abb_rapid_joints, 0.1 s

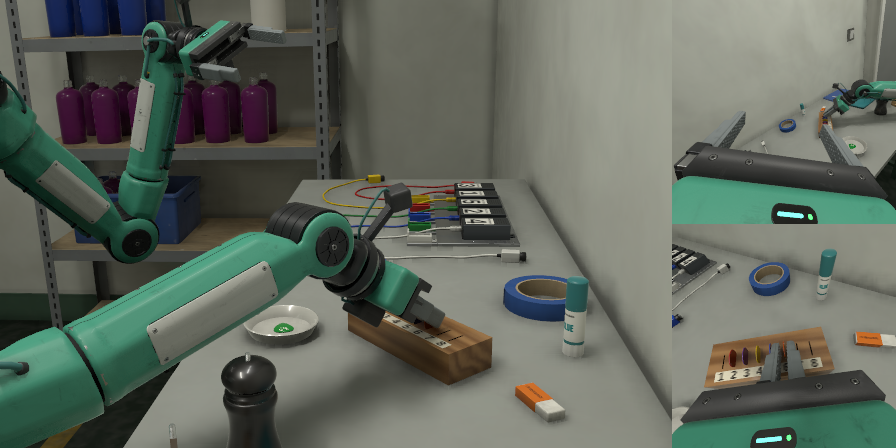R joints 57 18 -54 78 -130 52 4, 793 -5 59, 59 53 -61, 67 -75 0, 10. L joints 24 33 30 132 -107 80 -32, 520 364 344, 86 -51 -9, -49 -75 -44, 110. Torso joints 548. Camera 781 -824 413, -11 95 -28, 99 11 -3
T_ROB_R: MoveAbsJ [57.0,18.2,-53.6,78.3,-130.4,51.8,3.9], vmax, fine, tool0;
T_ROB_R: g_MoveTo 9.9;
T_ROB_L: MoveAbsJ [24.3,32.6,29.8,132.1,-106.7,80.0,-31.7], vmax, fine, tool0;
T_ROB_L: g_MoveTo 110.0;
Set_torso [548.5];

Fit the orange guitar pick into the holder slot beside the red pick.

T_ROB_R: g_MoveTo 0.0;
